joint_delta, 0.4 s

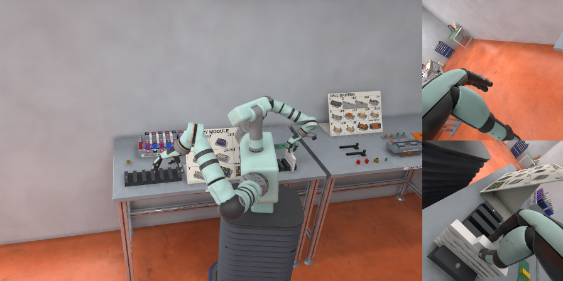R joints 110 129 93 89 -74 -128 -162, -231 -431 108, 0 0 -100, 97 26 0, 3, tips 13 27 104, 13 49 105, 5 37 60. L joints 114 94 -54 110 144 -123 88, 398 299 456, 0 0 -100, -100 0 0, 81, tips 13 10 103, 18 -89 104, 3 -90 105. Torso joints 246. Base. Camera 219 1422 1287, 2 -85 -52, -100 -4 4

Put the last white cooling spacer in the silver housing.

R496499500501502495502497t501513496i502488496m500500496 B500500500
